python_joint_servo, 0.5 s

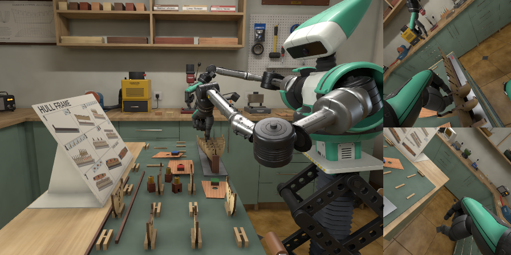R joints 127 78 -109 88 100 -63 -9, 547 -438 173, 0 0 -100, 96 28 0, 5, tips 15 33 124, 16 61 125, 6 43 74, -10 40 66, -22 39 60. L joints 72 30 -59 103 83 -73 -15, 461 -34 97, -1 -5 -100, -19 98 -5, 0, tips 15 -36 124, 16 -55 126, 6 -45 63, -10 -43 56, -22 -42 51. Torso joints 241. Base. Camera 442 970 335, 8 -98 -19, -100 -8 1
right.servo_j([2.208, 1.369, -1.910, 1.531, 1.752, -1.095, -0.151])
right.gripper.move(0.005)
right.move_thumb(0.015, 0.033, 0.124)
right.move_index(0.016, 0.061, 0.125)
right.move_middle(0.006, 0.043, 0.074)
right.move_ring(-0.010, 0.040, 0.066)
right.move_little(-0.022, 0.039, 0.060)
left.servo_j([1.261, 0.528, -1.033, 1.800, 1.443, -1.267, -0.261])
left.gripper.move(0.000)
left.move_thumb(0.015, -0.036, 0.124)
left.move_index(0.016, -0.055, 0.126)
left.move_middle(0.006, -0.045, 0.063)
left.move_ring(-0.010, -0.043, 0.056)
left.move_little(-0.022, -0.042, 0.051)
torso.move(0.241)
base.move(0.000, 0.000, 0.000)

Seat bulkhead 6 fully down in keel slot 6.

right.move_thumb(0.015, 0.032, 0.124)
right.move_index(0.015, 0.061, 0.125)
right.move_middle(0.006, 0.044, 0.074)
right.move_little(-0.021, 0.039, 0.060)
left.gripper.move(0.004)
left.move_thumb(0.015, -0.033, 0.124)
left.move_index(0.015, -0.061, 0.126)
left.move_middle(0.006, -0.044, 0.067)
left.move_ring(-0.010, -0.040, 0.062)
left.move_little(-0.021, -0.040, 0.056)
